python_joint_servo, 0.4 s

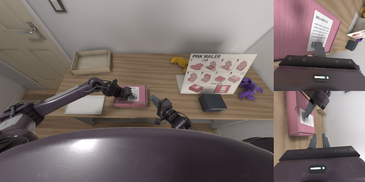R joints -28 60 -41 135 26 -12 -55, 367 -97 1030, 80 50 -33, 38 0 93, 18. L joints 37 46 -65 107 -48 -17 136, 425 32 937, 17 -58 -80, 16 -78 60, 0. Torso joints 858. Base. Head 0 60. Camera 118 0 1553, 50 0 -87, 0 -100 0
right.servo_j([-0.486, 1.049, -0.710, 2.360, 0.456, -0.210, -0.960])
right.gripper.move(0.018)
left.servo_j([0.653, 0.809, -1.129, 1.869, -0.841, -0.295, 2.381])
left.gripper.move(0.000)
torso.move(0.858)
base.move(0.000, 0.000, 0.000)
head.move(0.001, 1.047)

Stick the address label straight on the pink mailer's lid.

right.servo_j([-0.484, 1.046, -0.710, 2.358, 0.455, -0.211, -0.960])
left.servo_j([0.657, 0.809, -1.122, 1.872, -0.852, -0.292, 2.388])
